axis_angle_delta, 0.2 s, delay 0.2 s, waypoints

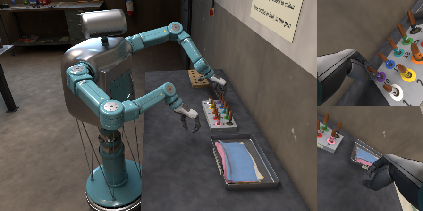R 571 -115 122, 7 0 -100, 100 0 7, 20, tips 15 29 124, 21 64 125, 4 64 125. L 627 330 82, 13 2 -99, -98 -15 -14, 1, tips 17 -37 124, 16 -61 125, 6 -45 63. Base. Camera 825 -1049 846, -35 78 -52, 92 39 -3

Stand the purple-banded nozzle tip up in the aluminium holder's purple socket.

right position: 0.0 0.0 0.0; rotation: -0.89 -0.45 -0.03 0.5; gripper: 2.1; thumb: 0.0 0.0 0.0; middle: 0.0 0.0 0.0
left position: 0.0 0.0 0.0; gripper: 0.9; thumb: 0.0 0.8 0.0; index: 0.0 -0.7 0.0; middle: 0.0 0.0 0.2
base: 0.0 -0.1 0.0
